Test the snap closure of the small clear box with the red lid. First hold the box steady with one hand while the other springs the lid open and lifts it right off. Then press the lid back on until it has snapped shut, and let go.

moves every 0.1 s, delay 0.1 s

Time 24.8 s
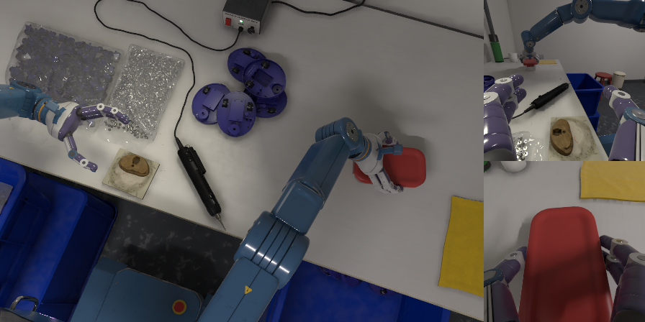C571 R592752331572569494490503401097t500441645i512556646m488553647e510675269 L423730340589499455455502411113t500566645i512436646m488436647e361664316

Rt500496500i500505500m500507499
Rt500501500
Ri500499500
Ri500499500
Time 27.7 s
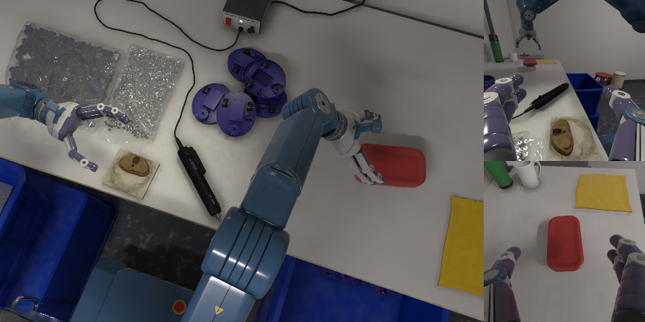C571 R572722332572569495490503401126t500428645i512571646m488571646e499645264 L423730340589499455455502411113t500566645i512436646m488436647e361664316

done
